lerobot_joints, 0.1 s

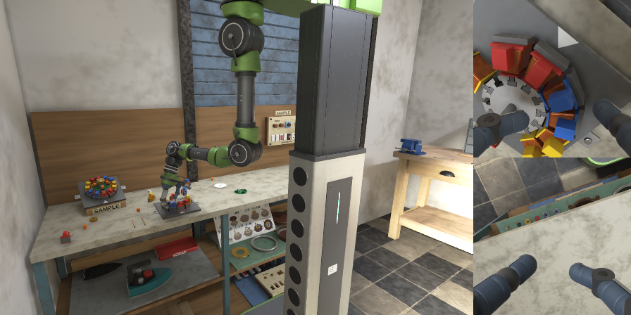R joints 43 -7 138 -35 -106 -137, 268 -478 298, 0 0 -100, 24 97 1, 66, tips 0 -21 146, 12 104 128, -12 21 147. L joints 28 -8 98 -28 -87 -84, 381 407 60, 20 -13 -97, -50 84 -21, 90, tips 0 42 146, 12 -104 128, -12 -25 139. Torso joints 780. Base. Camera -701 688 519, 85 -48 -23, -49 -87 -1
{"right_j1.pos": 43.0, "right_j2.pos": -6.6, "right_j3.pos": 137.6, "right_j4.pos": -35.4, "right_j5.pos": -105.7, "right_j6.pos": -136.5, "right_grip.pos": 53, "right_thumb_x.pos": 0.0, "right_thumb_y.pos": -21.2, "right_thumb_z.pos": 145.6, "right_index_x.pos": 11.5, "right_index_y.pos": 103.7, "right_index_z.pos": 128.1, "right_middle_x.pos": -11.5, "right_middle_y.pos": 21.0, "right_middle_z.pos": 147.0, "left_j1.pos": 28.3, "left_j2.pos": -7.8, "left_j3.pos": 98.5, "left_j4.pos": -27.9, "left_j5.pos": -86.8, "left_j6.pos": -84.3, "left_grip.pos": 71, "left_thumb_x.pos": 0.0, "left_thumb_y.pos": 42.4, "left_thumb_z.pos": 145.5, "left_index_x.pos": 11.5, "left_index_y.pos": -103.7, "left_index_z.pos": 128.0, "left_middle_x.pos": -11.5, "left_middle_y.pos": -24.8, "left_middle_z.pos": 138.6, "t1.pos": 780.5, "forward.pos": 0.0, "left.pos": 0.0, "turn_left.pos": 0.0}

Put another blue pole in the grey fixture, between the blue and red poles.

{"right_j1.pos": 43.0, "right_j2.pos": -6.6, "right_j3.pos": 137.6, "right_j4.pos": -35.4, "right_j5.pos": -105.7, "right_j6.pos": -136.5, "right_grip.pos": 52, "right_thumb_x.pos": 0.0, "right_thumb_y.pos": -21.4, "right_thumb_z.pos": 145.8, "right_index_x.pos": 11.5, "right_index_y.pos": 104.0, "right_index_z.pos": 128.4, "right_middle_x.pos": -11.5, "right_middle_y.pos": 20.9, "right_middle_z.pos": 147.0, "left_j1.pos": 29.4, "left_j2.pos": -8.4, "left_j3.pos": 99.4, "left_j4.pos": -26.2, "left_j5.pos": -85.5, "left_j6.pos": -84.8, "left_grip.pos": 69, "left_thumb_x.pos": 0.0, "left_thumb_y.pos": 42.8, "left_thumb_z.pos": 145.9, "left_index_x.pos": 11.5, "left_index_y.pos": -102.9, "left_index_z.pos": 128.6, "left_middle_x.pos": -11.5, "left_middle_y.pos": -19.5, "left_middle_z.pos": 140.7, "t1.pos": 780.6, "forward.pos": 0.0, "left.pos": 0.1, "turn_left.pos": 0.0}
